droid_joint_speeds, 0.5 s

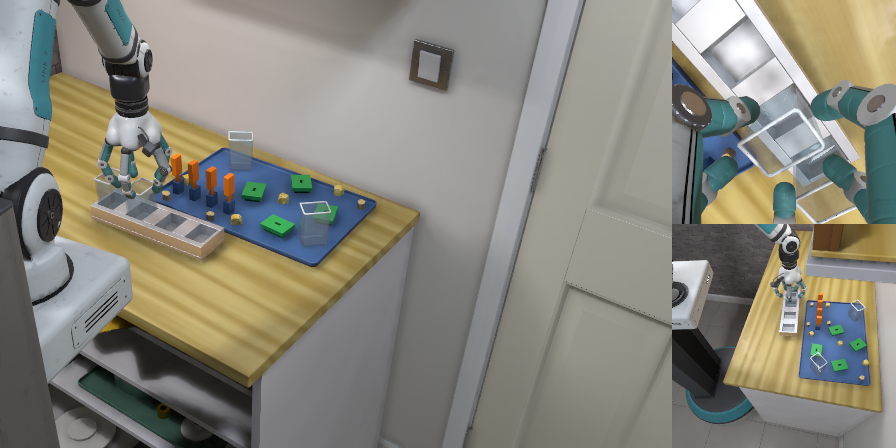R joints -16 26 114 -1 40 -69, 522 126 108, 0 -1 -100, 8 100 -1, 63, tips 0 -41 147, 42 -14 146, 23 31 146, -22 31 147, -42 -14 147. Torso joints 739. Base. Camera -540 -639 894, 79 26 -56, 36 -93 8

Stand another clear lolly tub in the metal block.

[0.17, -0.06, -0.03, 0.00, 0.09, 0.00, 0.57, 0.000, 0.000, 0.000, -0.003, 0.002, 0.000, 0.001, 0.003, 0.000, 0.000, 0.002, 0.000, 0.006, 0.002, 0.000, 0.000, 0.000, 0.000, 0.000]
